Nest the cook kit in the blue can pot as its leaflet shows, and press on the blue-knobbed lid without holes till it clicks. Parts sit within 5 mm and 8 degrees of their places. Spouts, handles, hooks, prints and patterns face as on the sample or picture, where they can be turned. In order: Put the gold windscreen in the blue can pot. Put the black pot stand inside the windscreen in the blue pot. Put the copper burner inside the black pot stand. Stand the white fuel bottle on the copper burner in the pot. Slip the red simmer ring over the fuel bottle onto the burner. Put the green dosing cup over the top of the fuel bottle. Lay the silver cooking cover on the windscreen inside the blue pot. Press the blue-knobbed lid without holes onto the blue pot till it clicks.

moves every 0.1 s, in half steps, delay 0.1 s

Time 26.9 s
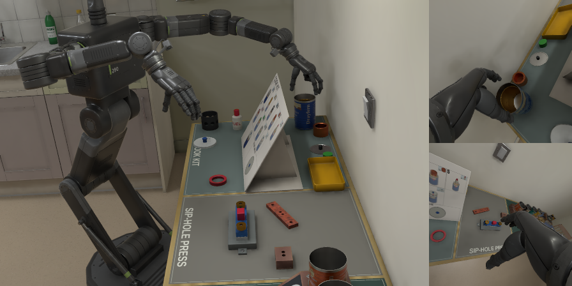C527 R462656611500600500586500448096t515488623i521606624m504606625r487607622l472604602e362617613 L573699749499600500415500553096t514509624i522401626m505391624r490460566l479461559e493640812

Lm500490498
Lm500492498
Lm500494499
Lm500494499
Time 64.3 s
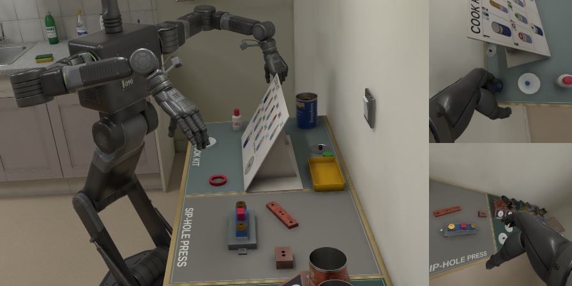C527 R469656564500600500580500439096t515488623i521606624m504606625r487607622l472604602e370617575 L543696761498595530459472587036t515491625i515423625m506457575r490460566l479461559e476635819

L409520492474528504500t500499500i500501500e427510526
L405522492476526505500t501492499i501513498m500500499r500500499l500500499e426510524
Re498502499 L403524491477526503500t500499500i500502500m500499500r500500501l500499500e424514518
L409526492479524502500t500495499i500503499m500499500r500500501
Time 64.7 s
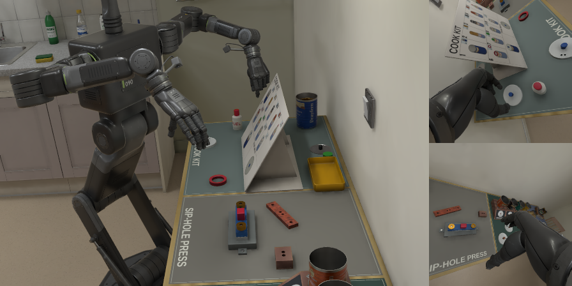C527 R469656564500600500580500439096t515488623i521606624m504606625r487607622l472604602e371617575 L522701759500599512479489597023t515481624i515430625m506457574r490460566l479461559e461636824

L418528492484518502500t499499500i499495501m500500501l500500501
L442528493490512502500
L465522495
L486512496
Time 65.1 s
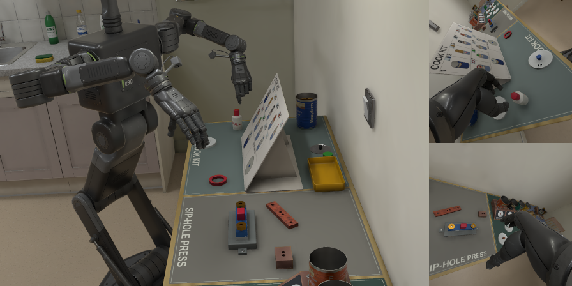C527 R469656564500600500580500439096t515488623i521606624m504606625r487607622l472604602e371617575 L506707757501600501492500600019t515478624i515430625m506456575r490460566l479461560e449638826

L496504498499500502500
hold
hold
hold
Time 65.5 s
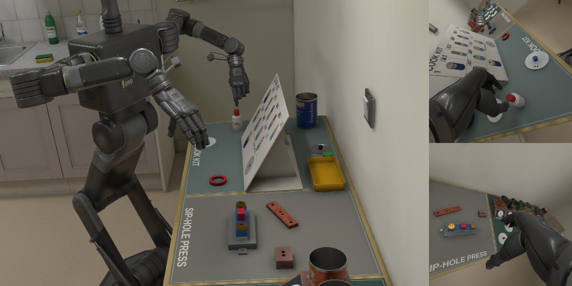C527 R469656564500600500580500439096t515488623i521606624m504606625r487607622l472604602e371617575 L504709757500600499493501600020t515478624i515429626m506456575r490460566l478461560e448638826

hold
L501500498
hold
L503500499
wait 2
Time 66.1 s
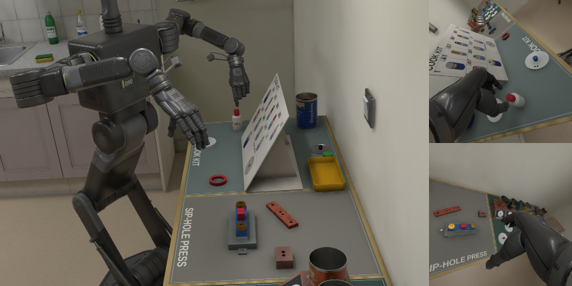C527 R469656564500600500580500439096t515488623i521606624m504606625r487607622l472604602e371617575 L505709757500600500493500600020t515478624i515429626m506456575r490460566l478461560e448638826

hold
L499510497
L496522498
L496532498
L498534499501500498500
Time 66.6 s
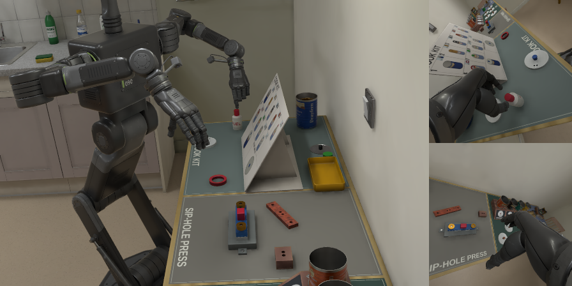C527 R469656564500600500580500439096t515488623i521606624m504606625r487607622l472604602e371617575 L504712757500600499493500600020t515478624i515429626m506456575r490460566l478461560e449638826

L501530498
L501522498e507506499
L501512498e503508499
hold
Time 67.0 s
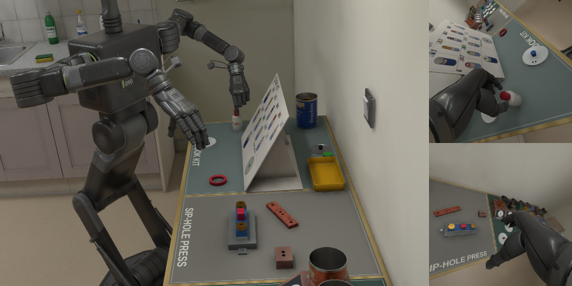C527 R469656564500600500580500439096t515488623i521606624m504606625r487607622l472604602e371617575 L504717756500600500493500600020t515478624i515429626m506456575r490460566l478461560e451639826

hold
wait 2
Lt500495500i500506500
Lt500489500i500512500
Lt500488500
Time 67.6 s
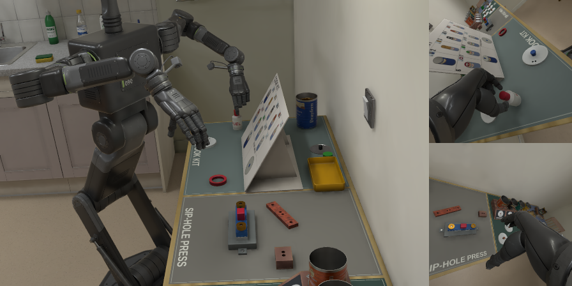C527 R469656564500600500580500439096t515488623i521606624m504606625r487607622l472604602e370617575 L504718756500600500493500600018t515477624i515430626m506456575r490460566l478461560e451640826

Lt500496500
Li501505498m500500499r500500499
Lt501495498i502509497m500500498r500500498l501500498
Lt502489497i502512496m500500497r500500497l501500497
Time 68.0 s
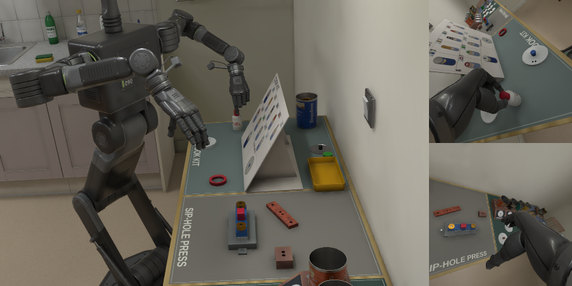C527 R469656564500600500580500439096t515488623i521606624m504606625r487607622l472604602e370617575 L504718756500600500493500600009t514471625i515438626m506457575r490460566l478461560e451640826

Lt502488496m500500497r500500497
Lt501487496i501512496m500500497r500500497l501500497
Lm500500497r500500497
Lt501488497m500500497r500500497l501500498
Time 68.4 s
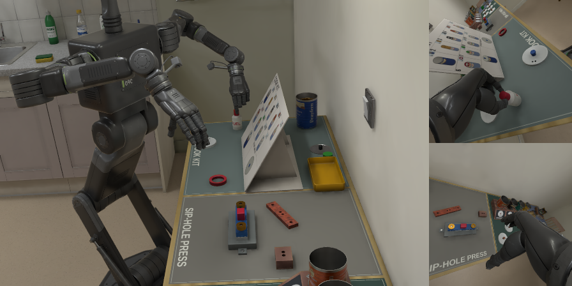C527 R469656564500600500580500439096t515488623i521606624m504606625r487607622l472604602e370617575 L504718757500600500493500600008t515471624i515439625m506456571r490460563l479461557e451640826

Lm500500497r500500497l500500498
hold
L498496499m500500497r500499497l500500498
L500484500
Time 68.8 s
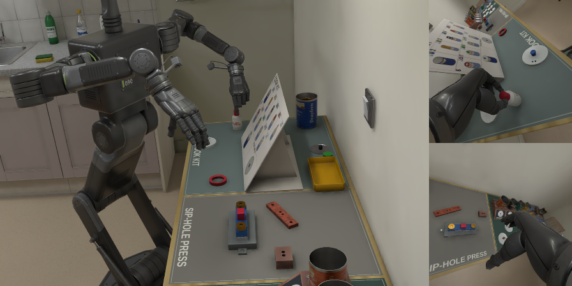C527 R469656564500600500580500439096t515488623i521606624m504606625r487607622l472604602e370617575 L504718757500600500493500600008t515471624i515439625m506456568r490460560l479461554e451640826

L501470498m500500497l500499498
L505452498502498501500
L512438497502496501500m500499498r499499499l500499499
L537430495500492500500
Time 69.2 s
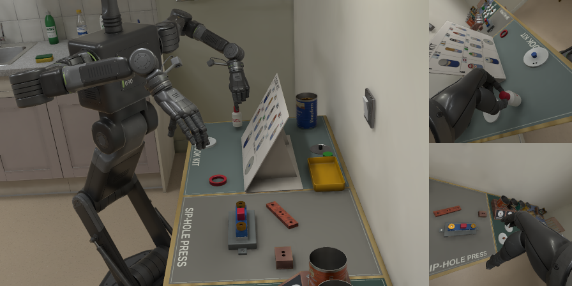C527 R469656564500600500580500439096t515488623i521606624m504606625r487607622l472604602e370617575 L505713757500600500492500600008t515471624i515439625m506456564r491459557l479460552e449639826

L565428492500486500500e529500498
L586432490500482500500m500500499r500498499l500499499e552502493
L594438492499478502500e560502490
L598440492500476500500e563498487
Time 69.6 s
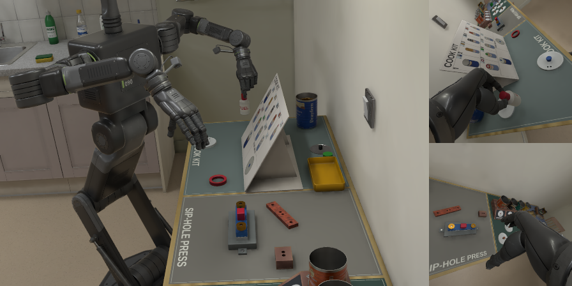C527 R469656564500600500580500439096t515488623i521606624m504606625r487607622l472604602e371617575 L515699756500600500484500599009t515471624i515439625m507455563r490458556l478459551e454638825

L596444491500476500500
L597446489500476500500
L597448489500474500500
L599452490501474498500
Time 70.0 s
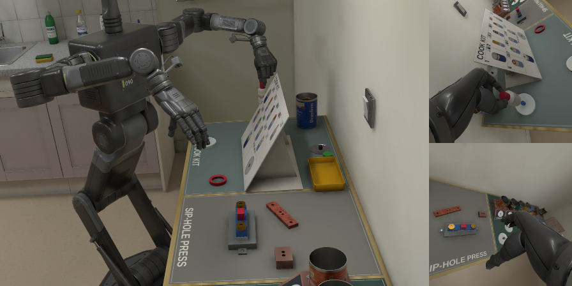C527 R469656564500600500580500439096t515488623i521606624m504606625r487607622l472604602e371617575 L535688754499600500468500595008t515471624i515439625m507455563r490457556l478459551e467637822

L603458491501476498500
L605468490501478498500
L606480489503478499500
L599492490503482499500
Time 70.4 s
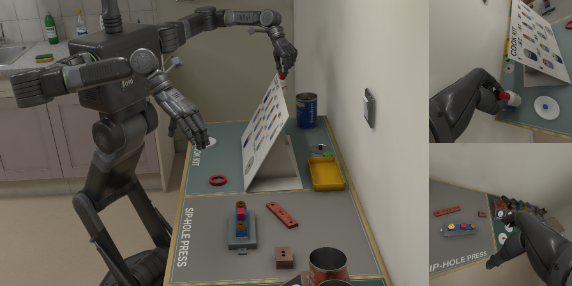C527 R469656564500600500580500439096t515488623i521606624m504606625r487607622l472604602e371617575 L552681753499600500455500589008t515471624i515439625m507455563r490457556l478459551e481635816

L586502490501486498500
L560512494
L534516498501496498500
L511512500
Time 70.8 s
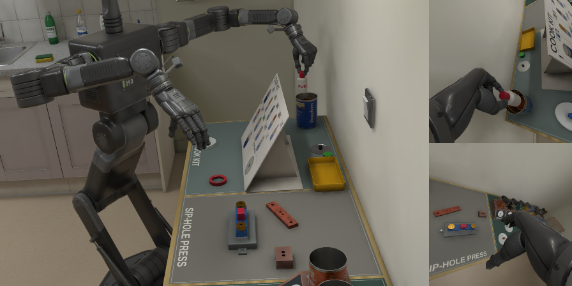C527 R469656564500600500580500439096t515488623i521606624m504606625r487607622l472604602e370617575 L573681750499600500444499583008t515471624i515439625m507455563r490457556l478459551e493635807

L500502500
L496498498
hold
hold
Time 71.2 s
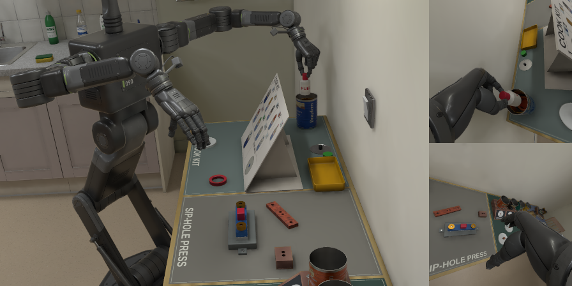C527 R469656564500600500580500439096t515488623i521606624m504606625r487607622l472604602e370617575 L574682750499600500444499583008t515471624i515439625m507455563r490457556l478459551e494635806

hold
hold
L496496500
L494496499
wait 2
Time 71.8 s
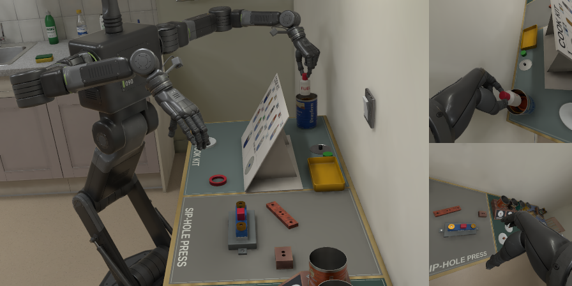C527 R469656564500600500580500439096t515488623i521606624m504606625r487607622l472604602e371617575 L574683750499600501444499583008t515471624i515439625m507455563r490457556l478459551e494635807

L498496499
hold
L502500501
L509508504497500501500
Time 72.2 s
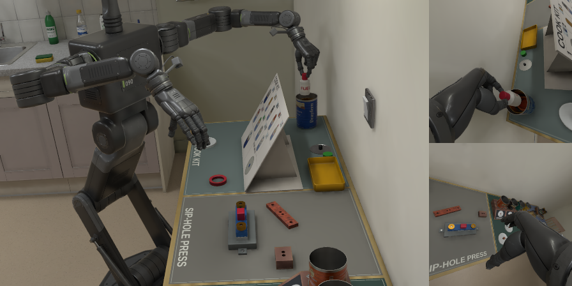C527 R469656564500600500580500439096t515488623i521606624m504606625r487607622l472604602e371617575 L574682750499600501444499583008t515471624i515439625m507455563r490457556l478459551e494635807

L511522505
L505532502
L500538500
L496540498
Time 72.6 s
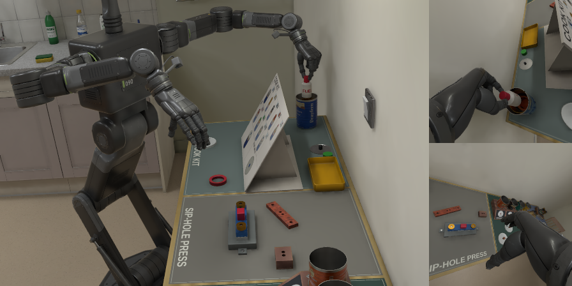C527 R469656564500600500580500439096t515488623i521606624m504606625r487607622l472604602e371617575 L576687751499600499444500583008t515471624i515439625m507455563r490457556l478459551e495635805

L496540498
L496542498
L498542499
L498542499
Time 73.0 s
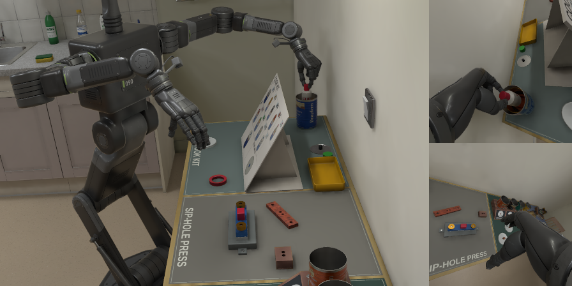C527 R469656564500600500580500439096t515488623i521606624m504606625r487607622l472604602e371617575 L576694751499600499444500583008t515471624i515439625m507455563r490457556l478459551e496636805

L498540499
L497540501
L497540501t502487497i502511497
L497542501
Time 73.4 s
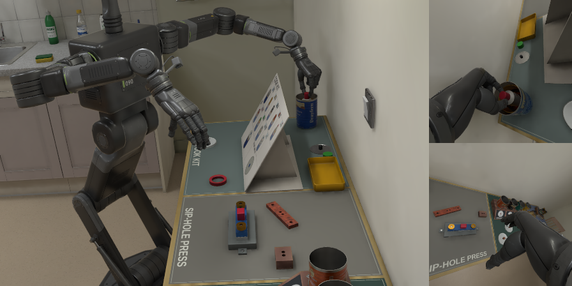C527 R469656564500600500580500439096t515488623i521606624m504606625r487607622l472604602e370617575 L576703751499600499444500583008t515471624i515439625m507455563r490457556l478459551e497637804

L496538498
L496528498
L498516499
L498506499
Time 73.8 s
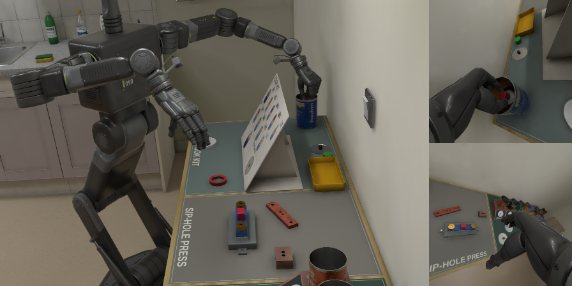C527 R469656564500600500580500439096t515488623i521606624m504606625r487607622l472604602e370617575 L576712751499600499444500583008t515470624i516438626m507455563r490457556l478459551e498638802

hold
hold
hold
Lt501491498i501510497
Lt500497499i500503499
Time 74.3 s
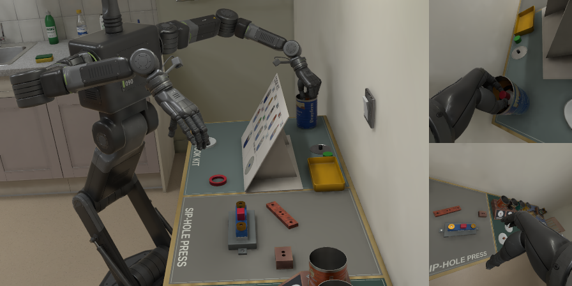C527 R469656564500600500580500439096t515488623i521606624m504606625r487607622l472604602e371617575 L576713751499600499444500583008t515470624i516438626m507455563r490457556l478459551e499638802

Lt500501500i500499500
Lt500501500i500499500
Lt500502500i500498500
Lt500502500i500498500
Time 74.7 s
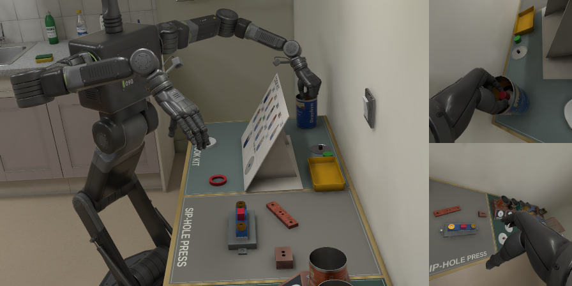C527 R469656564500600500580500439096t515488623i521606624m504606625r487607622l472604602e371617575 L576713751499600499444500583011t515472624i515437626m507455563r490457556l478459551e499638802

Lt500503500i500496500m500500501
Lt500501500m500500502r500501502l501502503
Li500497499m500501507r500502506l501502505
Lm500501506
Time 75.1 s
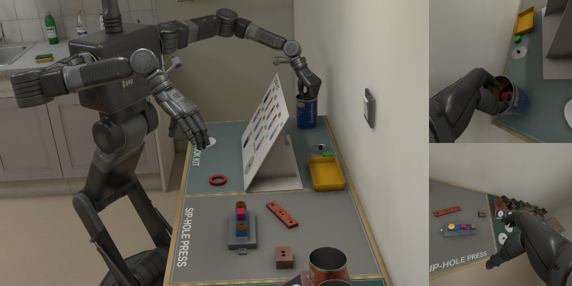C527 R469656564500600500580500439096t515488623i521606624m504606625r487607622l472604602e371617575 L576713751499600499444500583015t515474624i515433626m507455564r490457556l478459551e499638802

Lm500500502l500500503
Li499498500m500500502r500500502
hold
Lt500502500
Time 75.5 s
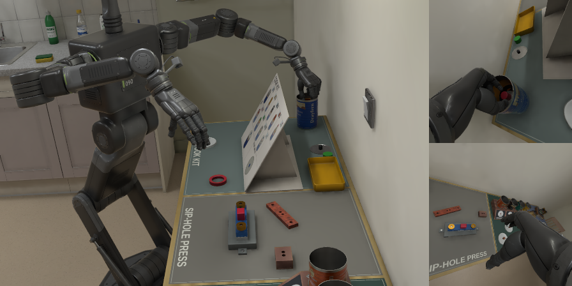C527 R469656564500600500580500439096t515488623i521606624m504606625r487607622l472604602e371617575 L576713751499600499444500583013t515472624i515433625m507456569r490459562l478460556e499638802

hold
Lt500503500
L498490499i500498501
L498478499
L498458499t500503501
L497440501i500501500
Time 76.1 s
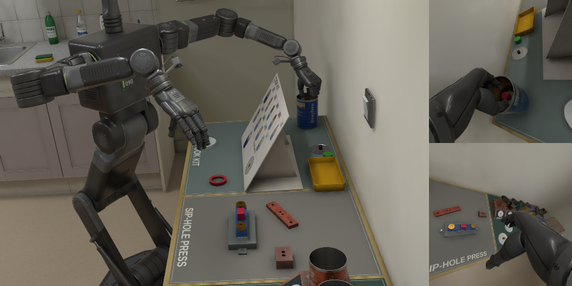C527 R469656564500600500580500439096t515488623i521606624m504606625r487607622l472604602e370617575 L576712751499600499444500583014t515473624i515431626m507456570r490459562l478460556e498638802

L497434501t500499500i500502499m500500502r500500502l500500502
L496444498
L496464498m500500502r500500502
L498482499i500501500m500500502l501500501
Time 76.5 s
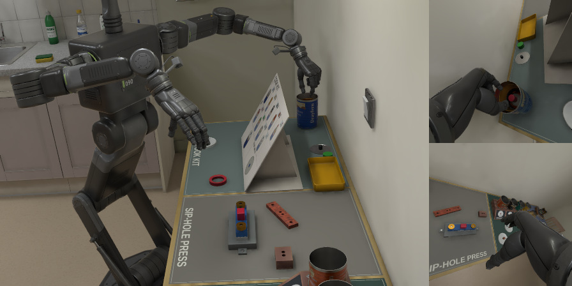C527 R469656564500600500580500439096t515488623i521606624m504606625r487607622l472604602e371617575 L576701751499600499444500583015t515474624i515432625m507456572r490459564l478461558e496636805

Lr500501501
Lm500500502r500501501l500500501
hold
Lt498510500i504493500m499505502
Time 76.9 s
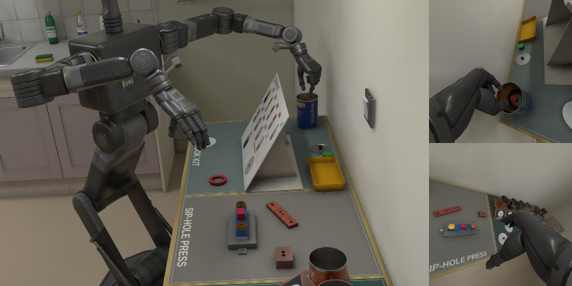C527 R469656564500600500580500439096t515488623i521606624m504606625r487607622l472604602e371617575 L576699751499600499444500583014t515474624i515433625m507457574r490460566l479461559e496636805

Lt496525500i505484501m499501506
Lt495525501i504481501m499496510
Lt496518500i502481500m499496511
Lt497514498i501482498m499495511
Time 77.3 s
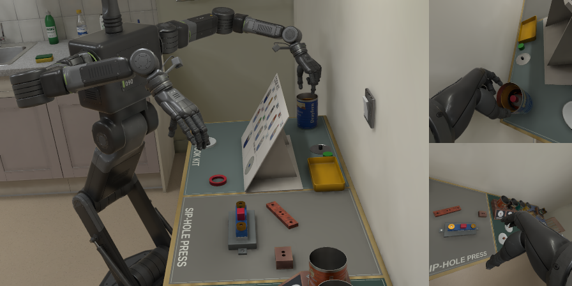C527 R469656564500600500580500439096t515488623i521606624m504606625r487607622l472604602e371617575 L576699751499600499444500583047t511498625i520415626m506456582r490460566l478461559e496636805

Li501486498m500493510
Li501490499m500492510
Li501494499m499491510
Lt500501500i500494499m499490509
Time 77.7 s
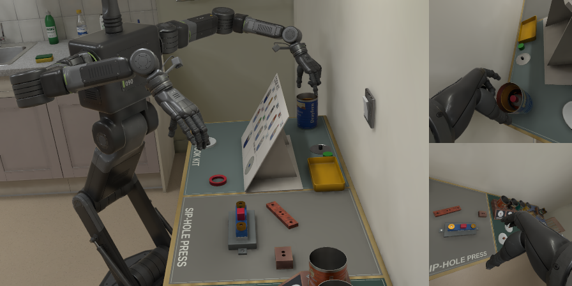C527 R469656564500600500580500439096t515488623i521606624m504606625r487607622l472604602e371617575 L576699751499600499444500583069t509508623i521398624m505450594r490460566l478461559e496636805

Li500493498m500489509
Li500493497m500488508
Lm500487507
Lm500486506
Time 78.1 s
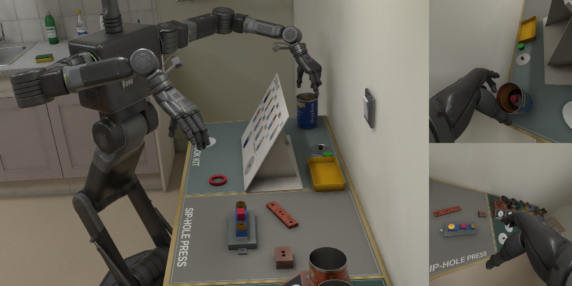C527 R469656564500600500580500439096t515488623i521606624m504606625r487607622l472604602e371617575 L576699751499600499444500583082t509509623i521390623m505434608r490460566l478461559e496636805

Lm500486505
L494492495m500485504
L488480488502500501500i501495498m500484503
L476462476503502499500m500488503
